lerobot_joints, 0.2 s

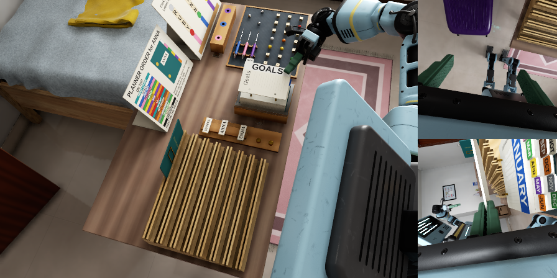R joints 36 100 -47 76 15 89 -42, 382 -533 151, 38 91 -14, 3 -16 -99, 2. L joints 8 136 58 112 139 -95 56, 369 224 389, 0 0 -100, 0 -100 0, 110. Torso joints 365. Base. Camera 356 151 1036, 20 -40 -89, -95 -29 -9
{"right_j1.pos": 36.0, "right_j2.pos": 99.8, "right_j3.pos": -47.5, "right_j4.pos": 75.9, "right_j5.pos": 14.7, "right_j6.pos": 88.6, "right_j7.pos": -41.5, "right_grip.pos": 2, "left_j1.pos": 8.1, "left_j2.pos": 135.9, "left_j3.pos": 58.4, "left_j4.pos": 111.5, "left_j5.pos": 138.8, "left_j6.pos": -94.8, "left_j7.pos": 55.9, "left_grip.pos": 100, "t1.pos": 365.0, "forward.pos": 0.0, "left.pos": 0.0, "turn_left.pos": 0.0}

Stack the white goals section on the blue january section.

{"right_j1.pos": 35.3, "right_j2.pos": 98.6, "right_j3.pos": -48.8, "right_j4.pos": 73.8, "right_j5.pos": 15.6, "right_j6.pos": 89.8, "right_j7.pos": -41.3, "right_grip.pos": 0, "left_j1.pos": 8.1, "left_j2.pos": 135.9, "left_j3.pos": 58.4, "left_j4.pos": 111.5, "left_j5.pos": 138.8, "left_j6.pos": -94.8, "left_j7.pos": 55.9, "left_grip.pos": 100, "t1.pos": 365.1, "forward.pos": 0.0, "left.pos": 0.0, "turn_left.pos": 0.0}
